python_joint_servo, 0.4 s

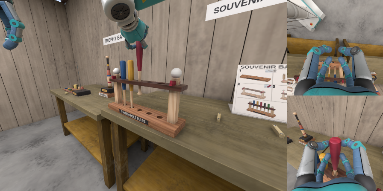R joints 114 30 -96 89 -142 93 63, 634 -99 344, 91 -38 -19, -39 -60 -69, 38, tips 0 -26 123, 27 0 123, 0 25 123, -25 0 123. L joints 102 64 -71 96 -71 99 147, 466 233 289, 3 -1 -100, -1 100 -1, 28, tips 0 20 123, 21 0 123, 0 -21 123, -21 0 123. Torso joints 396. Base. Head -12 15. Camera 169 -20 236, 94 -20 -26, -21 -98 0
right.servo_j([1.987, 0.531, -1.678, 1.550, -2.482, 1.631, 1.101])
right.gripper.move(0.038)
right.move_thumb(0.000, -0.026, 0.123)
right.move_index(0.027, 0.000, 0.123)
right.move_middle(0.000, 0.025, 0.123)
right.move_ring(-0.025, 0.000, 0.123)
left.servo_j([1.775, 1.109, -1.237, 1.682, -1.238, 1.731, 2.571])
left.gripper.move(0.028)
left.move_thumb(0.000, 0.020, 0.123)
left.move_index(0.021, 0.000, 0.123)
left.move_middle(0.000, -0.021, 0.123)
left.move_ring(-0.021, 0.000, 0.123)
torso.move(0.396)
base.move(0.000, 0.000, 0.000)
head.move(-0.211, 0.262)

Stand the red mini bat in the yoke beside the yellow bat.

right.servo_j([1.890, 0.482, -1.730, 1.558, -2.561, 1.646, 1.201])
right.gripper.move(0.023)
right.move_thumb(0.000, -0.016, 0.120)
right.move_index(0.012, 0.001, 0.118)
right.move_middle(-0.003, 0.009, 0.116)
right.move_ring(-0.010, 0.001, 0.117)
left.servo_j([1.775, 1.110, -1.237, 1.684, -1.237, 1.731, 2.572])
left.move_index(0.020, 0.000, 0.123)
